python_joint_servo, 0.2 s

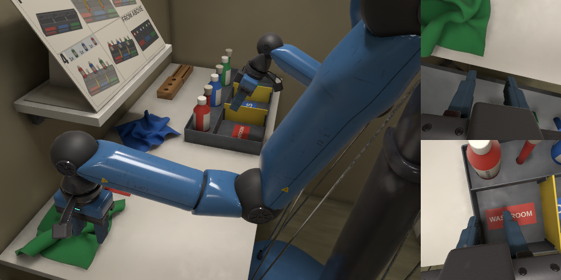R joints 15 -28 139 6 -90 -14, 331 -261 168, 37 0 -93, -1 -100 0, 36. L joints 11 15 95 1 -105 -101, 537 303 147, 11 0 -99, -99 0 -11, 43. Torso joints 767. Base. Camera 213 625 704, 17 -77 -62, -97 -24 3
right.servo_j([0.265, -0.481, 2.428, 0.099, -1.578, -0.239])
right.gripper.move(0.036)
left.servo_j([0.199, 0.267, 1.666, 0.022, -1.827, -1.765])
left.gripper.move(0.043)
torso.move(0.767)
base.move(0.000, 0.000, 0.000)

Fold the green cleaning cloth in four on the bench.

right.servo_j([0.260, -0.480, 2.428, 0.096, -1.579, -0.235])
left.servo_j([0.194, 0.290, 1.590, 0.018, -1.790, -1.762])
left.gripper.move(0.040)
